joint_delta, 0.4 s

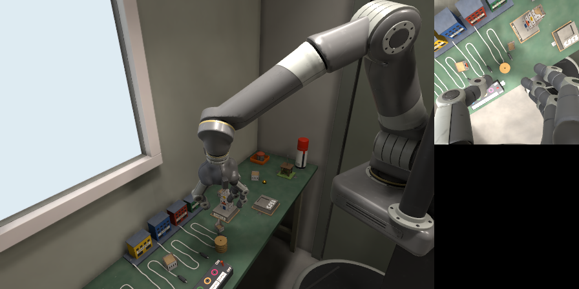R joints -93 30 -29 99 -15 62 150, 300 499 882, 20 -8 -98, -19 -98 4, 55, tips 0 -40 176, 30 59 178, 0 39 178, -30 60 178. Torso joints 646. Camera -240 778 1361, 80 -42 -42, -48 -87 -5

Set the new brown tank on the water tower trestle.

R506548526558526339494501t500499500i500482500m500499500r500482500
